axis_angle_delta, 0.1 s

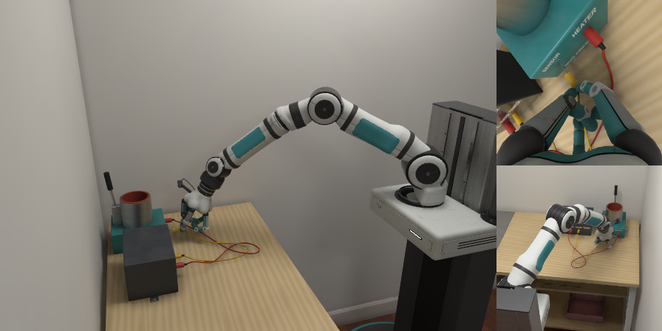R 765 -313 45, 51 -6 -86, -84 16 -52, 39, tips 0 28 100, 6 -4 146, 16 22 108, -16 21 108, -11 -2 148. Base. Camera 906 969 773, -26 -89 -37, -96 28 -1

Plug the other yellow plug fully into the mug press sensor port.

position: -0.3 -0.1 0.4; rotation: -0.14 0.01 0.99 6.0; gripper: 3.8; thumb: 0.0 0.0 -0.1; index: -1.3 0.3 -0.9; middle: 0.0 0.0 0.0; ring: 0.0 0.0 0.0; little: 1.2 0.0 -0.7
base: 0.0 0.0 0.0
